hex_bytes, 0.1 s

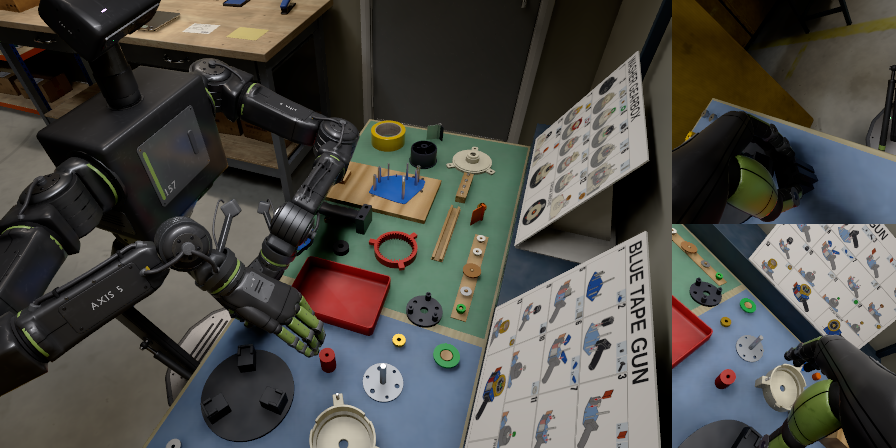R -127 605 383, -1 100 0, 97 1 -24, 96, tips 15 -12 123, 21 106 124, 4 106 125, -13 107 122, -28 104 102. L -214 740 518, 0 100 0, 87 0 49, 27, tips 15 -26 124, 23 -67 125, 7 -68 125, -10 -40 61, -21 -40 56. Base. Camera 799, -5 70 71, 100 7 0

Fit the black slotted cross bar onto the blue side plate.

8008008008008008000008008008008008008008008008008008008008008008007FB7FD7BD800800800DFE8008008008008008008008008008008008007F57FC7F3800800800
